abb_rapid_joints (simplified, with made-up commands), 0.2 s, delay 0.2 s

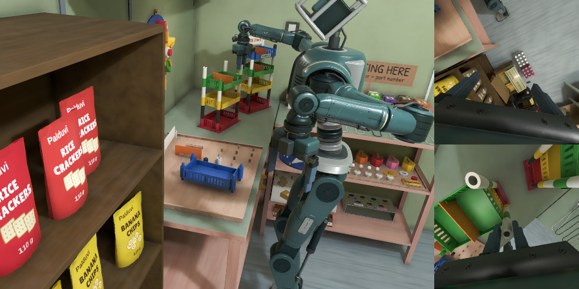R joints 112 75 -105 77 -86 99 36, 438 -536 1131, -1 0 -100, -56 -83 1, 25. L joints 89 136 -78 119 -84 100 -143, 120 558 1113, 1 0 -100, -80 61 -1, 110. Torso joints 487. Base. Camera 143 1417 1580, 18 -89 -42, -97 -23 7
T_ROB_R: MoveAbsJ [112.5,75.2,-104.6,77.2,-86.1,98.8,35.6], v10, fine, tool0;
T_ROB_R: g_MoveTo 24.8;
T_ROB_L: MoveAbsJ [89.5,136.0,-78.0,119.4,-83.6,99.5,-143.3], v10, fine, tool0;
T_ROB_L: g_MoveTo 110.0;
Set_torso [486.6];
Set_base [0.0,0.0,0.0];

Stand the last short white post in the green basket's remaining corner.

T_ROB_R: MoveAbsJ [113.0,74.9,-104.2,76.9,-86.1,99.8,35.5], v30, fine, tool0;
T_ROB_R: g_MoveTo 33.8;
T_ROB_L: MoveAbsJ [89.5,136.0,-78.1,119.4,-83.6,99.5,-143.3], v10, fine, tool0;
Set_base [0.0,0.2,0.0];
